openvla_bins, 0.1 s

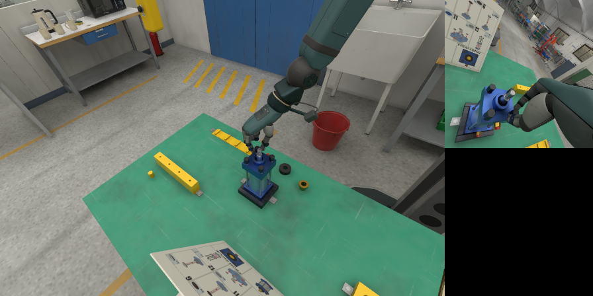R 104 -2 627, 11 68 72, -98 19 -4, 5, tips 17 32 125, 15 60 126, 6 45 69. Base. Camera 645, -11 -68 -72

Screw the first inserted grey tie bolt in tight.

128 128 128 128 128 128 23 124 129 128 132 127 128 128 128 128 128 128 128
